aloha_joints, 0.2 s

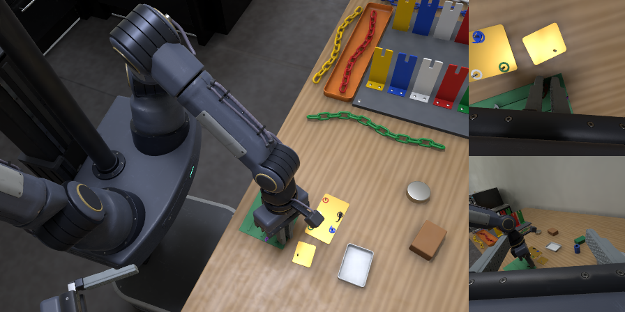R joints 38 -12 -20 119 70 87 63, 344 -338 1185, 78 62 -7, 61 -78 -13, 110. L joints -57 55 -39 90 28 46 160, 470 -68 907, 9 -17 -98, -52 -85 10, 10. Torso joints 502. Camera 582 -382 1752, -28 47 -83, 94 33 -13
[-0.995, 0.968, -0.675, 1.578, 0.485, 0.797, 2.789, 0.09, 0.668, -0.206, -0.354, 2.084, 1.216, 1.520, 1.103, 1.00, 0.502]

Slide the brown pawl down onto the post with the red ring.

[-0.999, 0.967, -0.675, 1.586, 0.485, 0.785, 2.789, 0.07, 0.668, -0.206, -0.353, 2.083, 1.216, 1.519, 1.103, 1.00, 0.502]
